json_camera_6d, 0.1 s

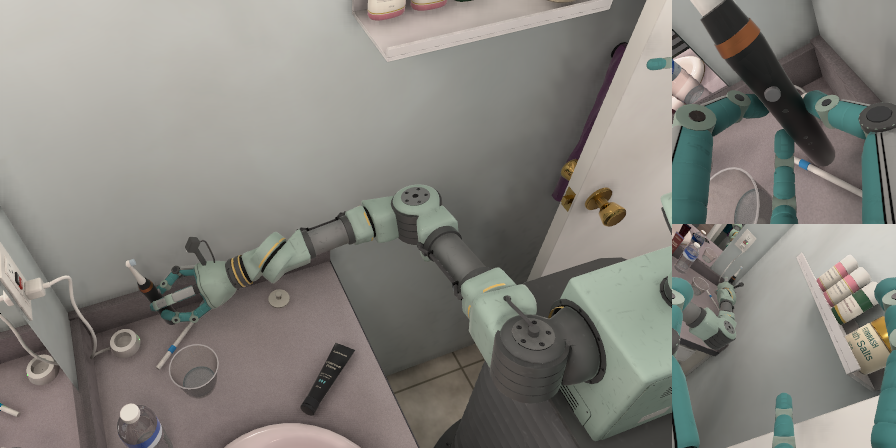R 504 -238 888, -100 10 1, -9 -93 35, 142, tips 0 -82 147, 71 41 147, -71 41 147. L -330 152 1168, -92 38 11, -27 -80 54, 30, tips 0 26 147, 18 -10 145, -20 -11 145. Camera 1137, 0 -64 -77
{"right": {"position": [0.504, -0.238, 0.888], "rotation": [-0.040, -0.347, -0.937, -0.088, -0.933, 0.349], "gripper": 0.142, "thumb": [0.000, -0.082, 0.147], "index": [0.071, 0.041, 0.147], "middle": [-0.071, 0.041, 0.147]}, "left": {"position": [-0.330, 0.152, 1.168], "rotation": [-0.290, -0.464, -0.837, -0.269, -0.800, 0.537], "gripper": 0.030, "thumb": [0.000, 0.026, 0.147], "index": [0.018, -0.010, 0.145], "middle": [-0.020, -0.011, 0.145]}}

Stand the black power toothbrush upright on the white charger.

{"right": {"position": [0.504, -0.238, 0.888], "rotation": [-0.039, -0.346, -0.937, -0.088, -0.933, 0.348], "gripper": 0.142, "thumb": [0.000, -0.082, 0.147], "index": [0.071, 0.041, 0.147], "middle": [-0.071, 0.041, 0.147]}, "left": {"position": [-0.357, 0.157, 1.173], "rotation": [-0.106, -0.601, -0.792, -0.233, -0.760, 0.607], "gripper": 0.015, "thumb": [0.000, 0.014, 0.142], "index": [0.019, -0.005, 0.144], "middle": [-0.015, -0.001, 0.142]}}
